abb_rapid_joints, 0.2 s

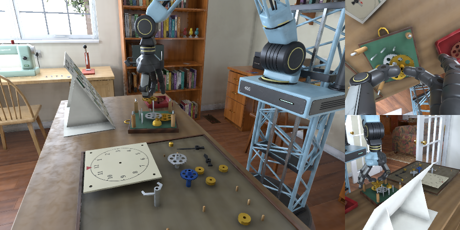R joints 1 27 -23 115 14 42 99, 588 -194 112, -2 0 -100, -66 -75 1, 5, tips 0 -17 158, 30 94 176, 0 12 160, -30 94 176. Torso joints 475. Base. Camera 912 663 396, -42 -83 -38, -89 45 2
MoveAbsJ [1.2,27.2,-22.5,114.8,14.2,42.5,99.3], vmax, fine, tool0;
g_MoveTo 5.3;
Set_thumb [0.0,-16.9,158.5];
Set_index [30.3,94.5,176.1];
Set_middle [0.0,11.8,160.5];
Set_ring [-30.3,94.5,176.2];
Set_torso [475.1];
Set_base [0.0,0.0,0.0];

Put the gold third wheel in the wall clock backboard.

MoveAbsJ [1.7,28.8,-22.0,115.4,15.1,40.1,98.6], vmax, fine, tool0;
g_MoveTo 0.0;
Set_thumb [0.0,-11.0,155.3];
Set_index [30.3,94.1,176.3];
Set_middle [0.0,3.3,155.8];
Set_ring [-30.3,94.9,175.8];
